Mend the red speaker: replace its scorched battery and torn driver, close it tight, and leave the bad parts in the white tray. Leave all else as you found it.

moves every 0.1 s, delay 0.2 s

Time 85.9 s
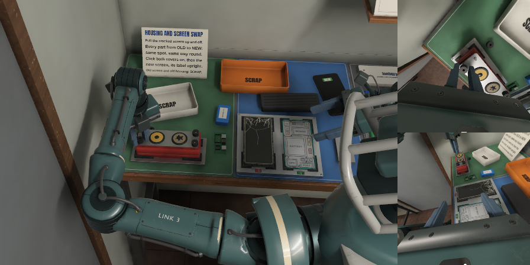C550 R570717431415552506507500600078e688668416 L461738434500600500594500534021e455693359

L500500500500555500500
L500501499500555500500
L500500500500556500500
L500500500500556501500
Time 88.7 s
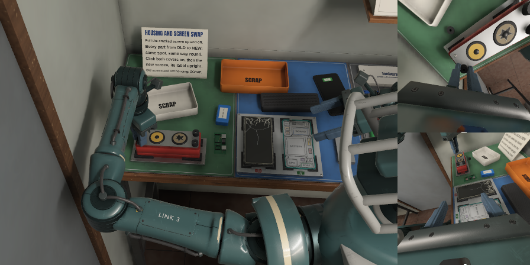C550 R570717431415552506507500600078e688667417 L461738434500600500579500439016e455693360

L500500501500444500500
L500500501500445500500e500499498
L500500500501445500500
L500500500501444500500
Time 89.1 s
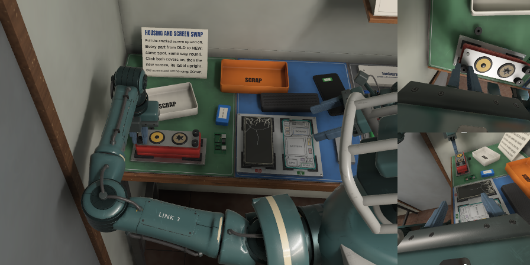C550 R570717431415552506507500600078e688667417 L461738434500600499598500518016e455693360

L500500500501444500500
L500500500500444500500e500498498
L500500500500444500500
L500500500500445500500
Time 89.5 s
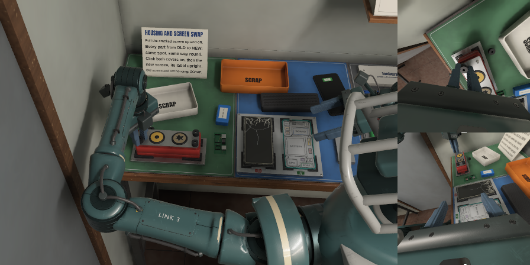C550 R570717431415552506507500600078e688667417 L461738434500600500553500585016e455693360

L500500500501445500500
L500500500501444500500e500497498
L500500500500444500500
L500500500500444500500
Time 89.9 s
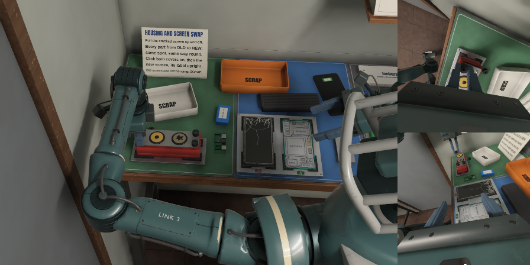C550 R570717431415552506507500600078e688667417 L461738434500600500472500596016e455692359

L500500500500448500500
L500498500500468500500
L500497500
L500498500500498500500
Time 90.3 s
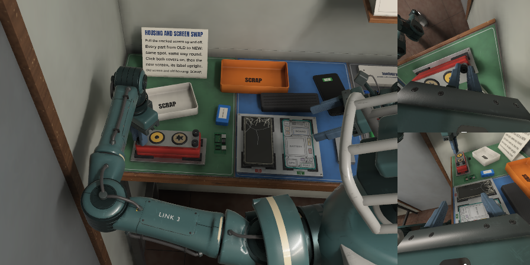C550 R570717431415552506507500600078e688667417 L461737434500600500417500556016e455692360

hold
hold
L500499500
L500498500
L500496500
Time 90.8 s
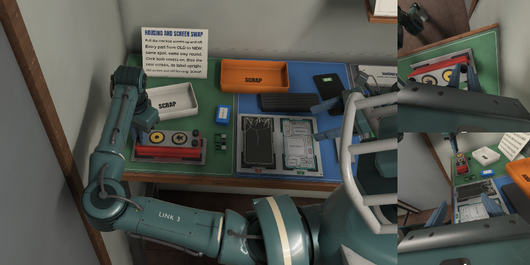C550 R570717431415552506507500600078e688667417 L461737434500600500416500555016e455692360

L500495501
L503493504500502500500
L506491508500507500500
L507493509500523500500
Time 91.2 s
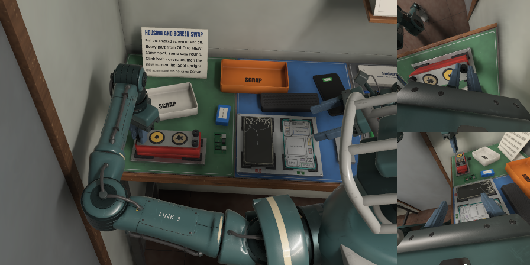C550 R570717431415552506507500600078e688667417 L461735434500600500416500555016e455692361

L507497508500540500500e503495508
Re500500500 L507501508500548501500e503496507
L508501510501550501500e503497510
Re500498500 L510502512500551500500
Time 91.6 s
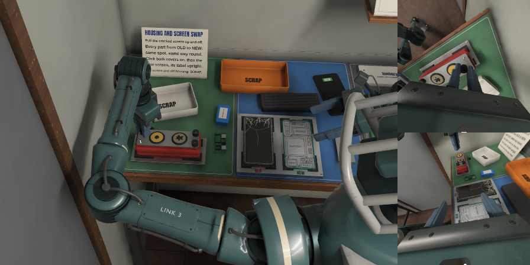C550 R570717431415552506507500600078e688667416 L464733437500600500447500585016e456690364

L510502513500552500500
L510502513500551500500
L510503513500551500500
L511503513500552500500
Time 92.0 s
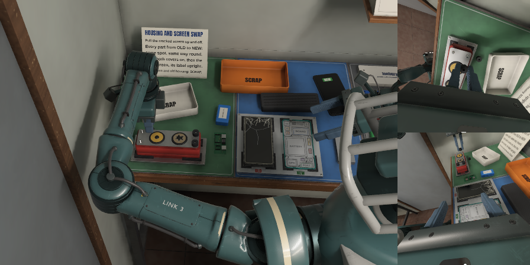C550 R570717431415552506507500600078e688667416 L468734443500600500521500598016e458689370

L511502513500552501500
L510502513500551501500e506498513
L510504513500551500500e506498513
L509515511500544500500e504503509
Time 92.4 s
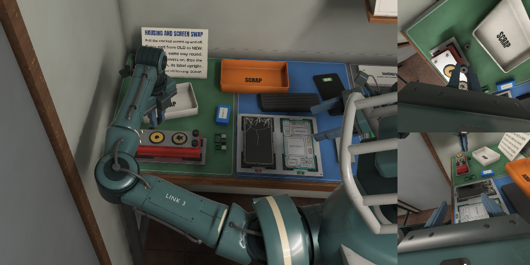C550 R570717431415552506507500600078e688667416 L473735448500600500583500556016e460690376

L508526509500536500500
L504529506500522500500
L502525503500510500500
L501518500
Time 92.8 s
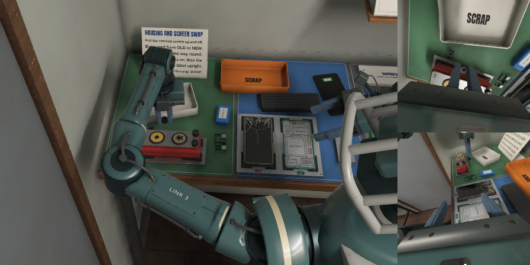C550 R570717431415552506507500600078e688667416 L476742453500600500600500499016e462692379

L500511500
L499506500
L500504500
hold
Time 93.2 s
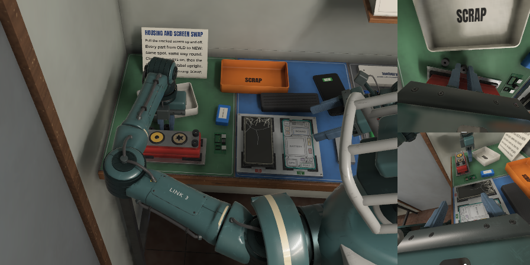C550 R570717431415552506507500600078e688667416 L477749453500600500600500494016e462694380

hold
hold
L500503500
L500506500
L500506500
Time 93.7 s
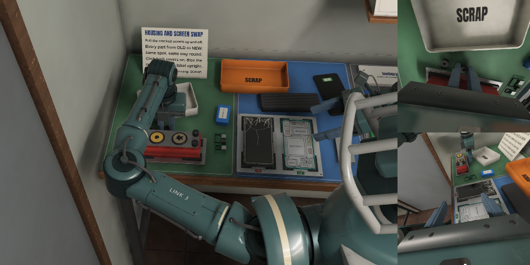C550 R570717431415552506507500600078e688667416 L477750453500600500600500494016e462695380

L500505500500501500510
L500503500500501500509
hold
hold
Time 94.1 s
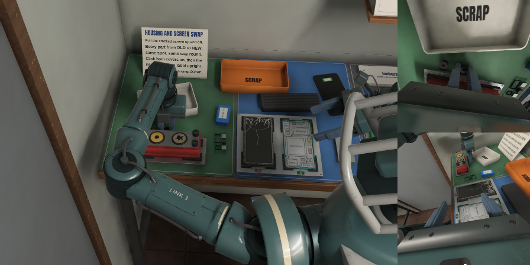C550 R570717431415552506507500600078e688667416 L477753453500600500600500494023e462696380

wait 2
L500498500
L500495500
L500490500
L500485499
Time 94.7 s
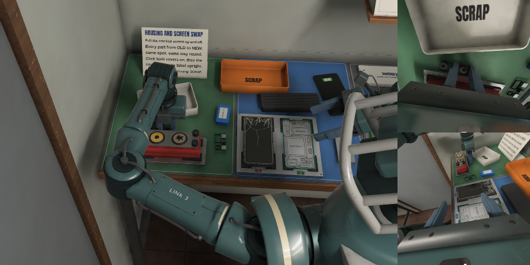C550 R570717431415552506507500600078e688667416 L477752453500600500600500493025e462695380

L501477499500502500500
L502471498500507500500
L505472495500520500500e500488497
L509476491500534500500e498491493
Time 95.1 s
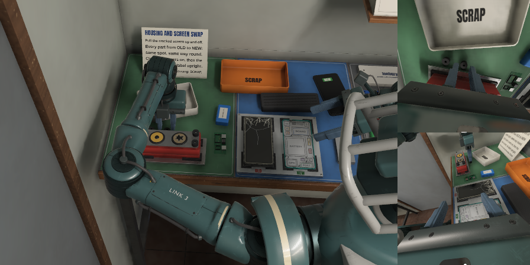C550 R570717431415552506507500600078e688667416 L477744453500600500600500491025e462693379

L510485489500545501500e497495492
L509493489500551501500e497498493
L510498489499552500500e497500493
L511499489500553500500
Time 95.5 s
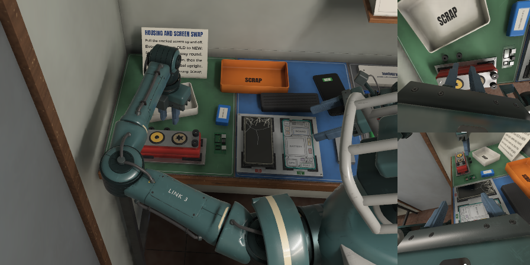C550 R570717431415552506507500600078e688667416 L480735449500600501580501440025e461690376

L511498488500554500500
L511499487499554500500
L512499488500553500500
L511498488500553500500e498499495
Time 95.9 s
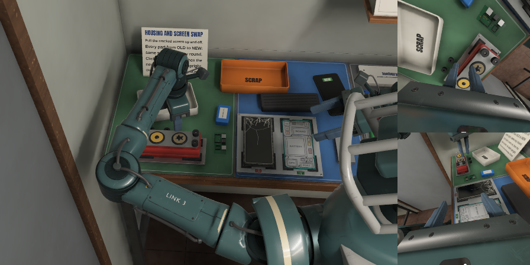C550 R570717431415552506507500600078e688667416 L485735444500600500513500401025e459691374

L511498488500554501500e498498494
L512498488500554501500e498500495
L511499488500553500500e498502495
L511499488499553500500e498500495
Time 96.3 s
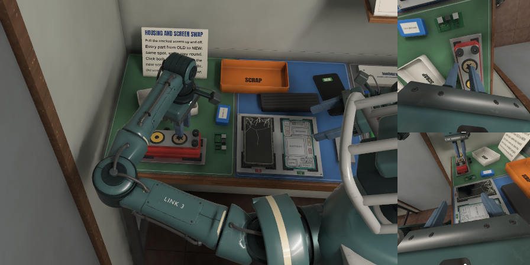C550 R570717431415552506507500600078e688667416 L490734438500600500437500422025e458691371

L511499488499552500500
L510498490500547500500
L507499492500535500500
L504499495500523500500
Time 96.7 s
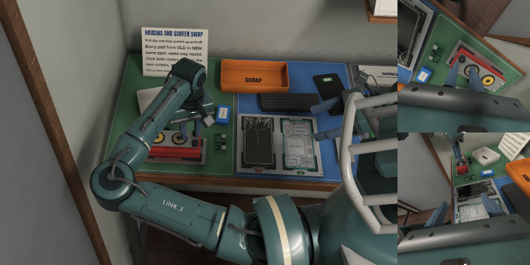C550 R570717431415552506507500600078e688667416 L495733433500600500401500488025e458692369

L502500498500511500500
hold
L500500500
hold
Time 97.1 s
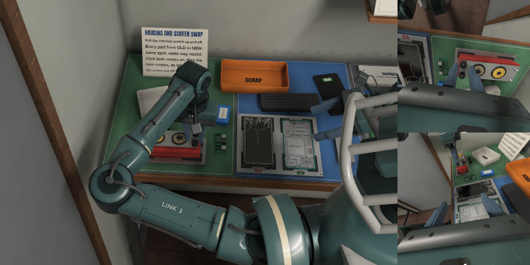C550 R570717431415552506507500600078e688667416 L497733431500600500402500518025e457692369

L500500500
L500503500500502500500
L500507501500503500500
L500510500500502500500
L500511500
